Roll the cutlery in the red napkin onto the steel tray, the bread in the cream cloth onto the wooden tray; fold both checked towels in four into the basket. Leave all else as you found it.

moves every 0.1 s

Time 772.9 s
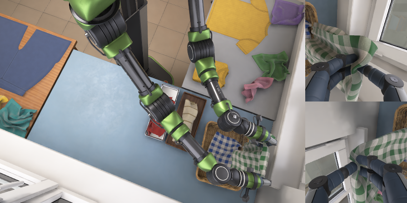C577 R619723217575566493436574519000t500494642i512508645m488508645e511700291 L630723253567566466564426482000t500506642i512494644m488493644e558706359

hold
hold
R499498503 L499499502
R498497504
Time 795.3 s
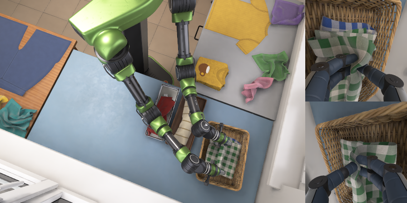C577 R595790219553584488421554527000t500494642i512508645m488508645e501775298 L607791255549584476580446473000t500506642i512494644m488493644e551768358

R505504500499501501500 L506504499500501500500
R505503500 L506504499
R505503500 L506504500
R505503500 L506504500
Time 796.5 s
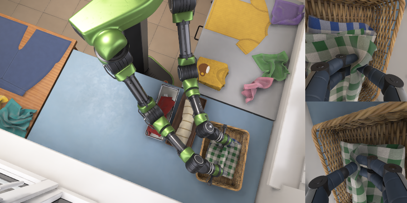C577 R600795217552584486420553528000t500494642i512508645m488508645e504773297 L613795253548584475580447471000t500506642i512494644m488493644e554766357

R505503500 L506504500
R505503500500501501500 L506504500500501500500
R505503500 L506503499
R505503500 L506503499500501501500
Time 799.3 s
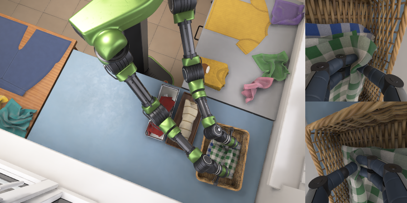C577 R609803215547586483420550531000t500494642i512508645m488508645e511765295 L623803250544586475580450468000t500506642i512494644m488493644e560760353

R501501501501500501500 L502500501
R503502501 L504500501
R504503500 L505501501501500501500
R505504501500501501500 L506501501
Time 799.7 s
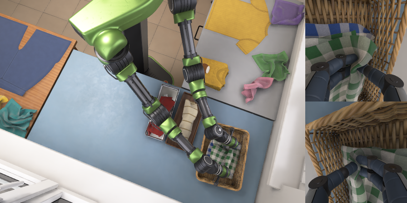C577 R610804214547587484419549532000t500494642i512508645m488508645e512764294 L624803250543587475581450468000t500506642i512494644m488493644e561759353

R505504500500501501500 L506501501501501501500
R504503501 L505500501
R503502501 L503500501500500501500
R501501501 L502500501500500501500
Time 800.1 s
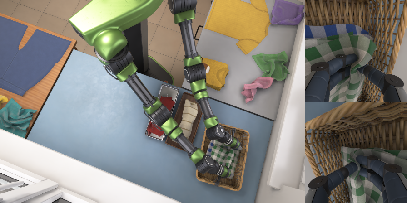C577 R611805214546587484419549532000t500494642i512508645m488508645e513762294 L626804249542587476581451467000t500506642i512494644m488493644e562757352

hold
L500499502
hold
hold
hold
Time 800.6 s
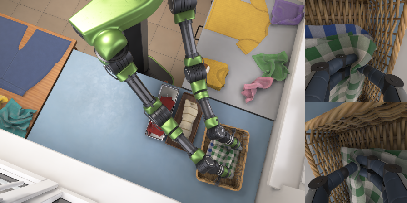C577 R612806214546587484419549533000t500494642i512508645m488508645e513762293 L626804249542588476581452467000t500506642i512494644m488493644e563756352

R501498501t500511495i500489495m500490495 L501498501t500489494i500509496m500510496
R502497501t500509496i500491496m500491496 L502497501t500491496i500507497m500508497
R503496501t500505499i500494498m500495498 L503496500t500495498i500504499m500504499
R504496500t500496502i500502500m500503500 L504496500t500504502i500496501m500497501
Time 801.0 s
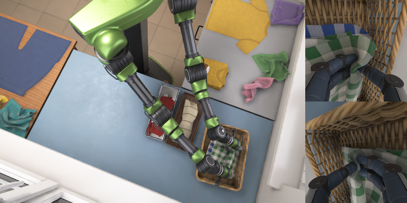C577 R612805214546587484419549533000t500494642i512509646m488508645e514761293 L626804249542588476581452467000t500506642i512493645m488493645e563755351

R504496500t500488503i500508501m500509501 L504496500t500512503i500489502m500490502
R504496500t500489503i500507501m500507501 L504496501t500511503i500491502m500491502
R503496501t500485502i500511501m500512501 L504497501t500513502i500488501m500488501
R503496501t500491501m500508501 L504496501
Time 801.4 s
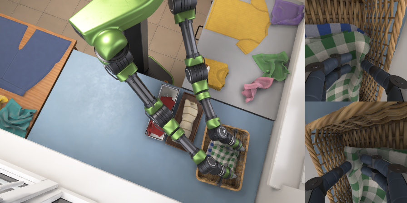C577 R614804213546587484419549533020t500481645i512518647m488518646e515759292 L628803248542588476581452467020t500519645i512482646m488482647e564754350

R502496501t500495500i500505500 Lt500505500i500495500m500495500
Rt500499500m500502500
hold
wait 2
R499496502 L499496503
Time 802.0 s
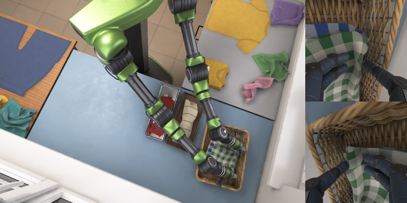C577 R614804213546587484419549533026t500478645i512521647m488521646e516758292 L628802248542588476581452467026t500522645i512479646m488479646e564753350

R498494503 L498494503
R496490503 L497490504
R495488504 L496487505
R494485504 L495485505
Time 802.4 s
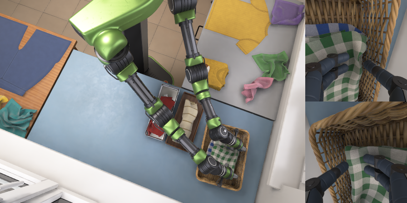C577 R614802213546587484419549533026t500478645i512521647m488521646e515759292 L628801248542588476581452467026t500522645i512479646m488479646e564754351

R494484504 L495484505
R494481504 L495481505
R494476503 L496476504
R495470503 L496470504
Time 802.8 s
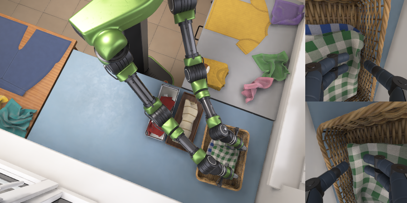C577 R612797214546587484419549532026t500478645i512521647m488521646e514761293 L626795249542588476581452467026t500522645i512479646m488479646e563757352

R495465503 L496466504
R496462503 L496462504
R496460503 L496461504
R497460503 L497460504
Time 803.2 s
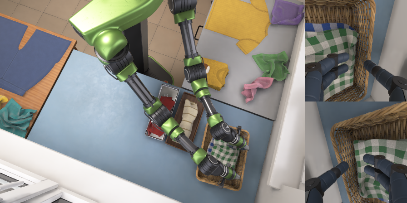C577 R611786214546587483419549533026t500478645i512521647m488521646e513761293 L625784250542588476581452467026t500522645i512479646m488479646e563757352

R497460503 L497461503
R497466502 L498466503
R497472502 L498472503
R498482502 L499482503
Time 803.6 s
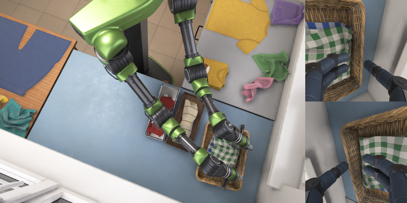C577 R610775215546587483419549533026t500478645i512521647m488521646e514759292 L625773251542588476581452467026t500522645i512479646m488479646e563755351

R499490502 L499490502
hold
hold
hold
hold
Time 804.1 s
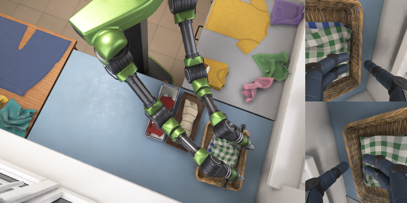C577 R609773215546587484419549533026t500478645i512521647m488521646e514759291 L624771251542588476581452467026t500522645i512479646m488479646e563754350

R500496502 L500497502
R500492502e502490498 L500492502e501492499
R500486502e502484498 L500486502e501485499
R500479502e502476498 L500479502e501478499
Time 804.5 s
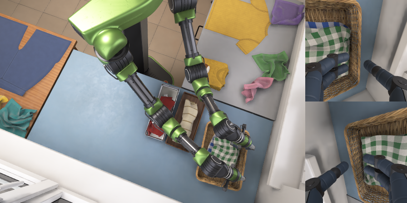C577 R610770215546587484419549533026t500478645i512521647m488521646e515757291 L624769251542588476581452467026t500522645i512479646m488479646e563753350

R499473502e501471498 L500474502e501473499
R499468502e502467498 L500468502e501469499
R499463501500500500500e502464497 L500463502e502465498
R500463501e502464497 L500463502e501465498
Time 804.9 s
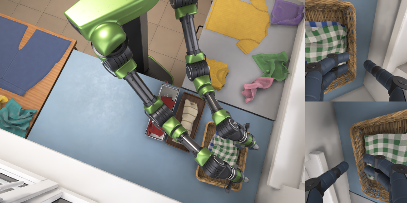C577 R609760215546587484419549533026t500478645i512521647m488521646e515749291 L624759251542588476581452467026t500522645i512479646m488479646e563744350

R500465501e502465498 L500465501e501466498
R500468502e502467498 L500468501e501468498
R500471502e502469499 L500471501e501469499
R500470502e501469499 L500471502e501470499
